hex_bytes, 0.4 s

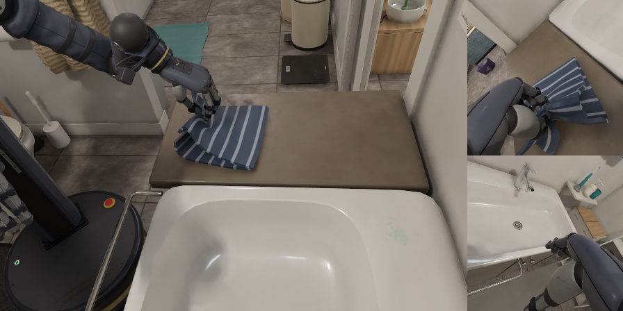R -339 342 275, 0 100 0, 62 0 -79, 96, tips 15 -12 123, 21 106 124, 4 106 125, -13 107 122, -28 104 102. L -143 529 602, -1 100 0, -99 -1 13, 0, tips 13 -48 119, 21 -63 125, 4 -63 124, -12 -59 122, -27 -60 109. Camera 1434, -9 74 66, 99 12 0

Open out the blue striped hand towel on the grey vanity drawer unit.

81B7ED7F98008008000008008008008008008008008008008008008008008008007E87F47FE800800800FFF8008008008036A185D803811801800800800800800800
